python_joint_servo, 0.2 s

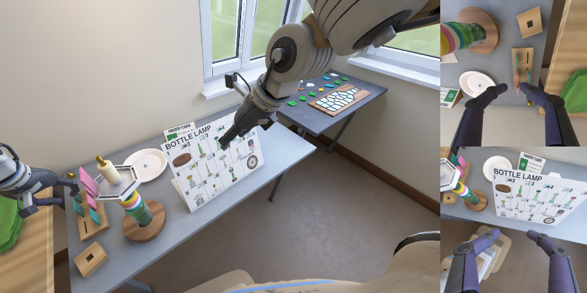R joints 136 33 -106 130 -65 10 -105, 380 -166 391, 38 17 -91, 42 -91 0, 46, tips 0 -31 146, 0 31 147. L joints 114 36 -127 97 -57 4 75, 477 304 229, 24 -2 -97, -26 96 -8, 20, tips 0 18 146, 0 -18 146. Torso joints 506. Base. Head -20 45. Camera 98 -27 678, 66 -24 -71, -34 -94 0
right.servo_j([2.370, 0.577, -1.849, 2.266, -1.139, 0.181, -1.836])
right.gripper.move(0.046)
right.move_thumb(0.000, -0.031, 0.146)
right.move_index(0.000, 0.031, 0.147)
left.servo_j([1.985, 0.632, -2.209, 1.694, -0.998, 0.066, 1.316])
left.gripper.move(0.020)
left.move_thumb(0.000, 0.018, 0.146)
left.move_index(0.000, -0.018, 0.146)
torso.move(0.506)
base.move(0.000, 0.000, 0.000)
head.move(-0.348, 0.784)

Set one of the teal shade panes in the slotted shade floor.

right.servo_j([2.370, 0.577, -1.850, 2.266, -1.139, 0.181, -1.835])
right.move_index(0.000, 0.032, 0.146)
left.servo_j([1.794, 0.624, -2.170, 1.723, -0.953, -0.267, 1.343])
head.move(-0.345, 0.784)
